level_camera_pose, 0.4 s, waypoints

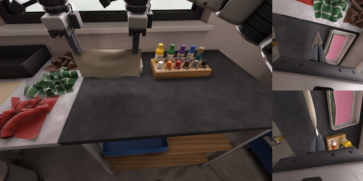R -3 175 381, -4 99 12, -6 -13 99, 3. L -203 175 373, 0 99 13, -6 -13 99, 2. Base. Head -8 45. Camera 368, 0 71 71, 100 0 0
R499544345496599512494487599003 L449544343500599513494487599002 B500500500 E500500

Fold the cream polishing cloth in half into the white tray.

R498543361495596526494473596003 L448543359500596527494473596003
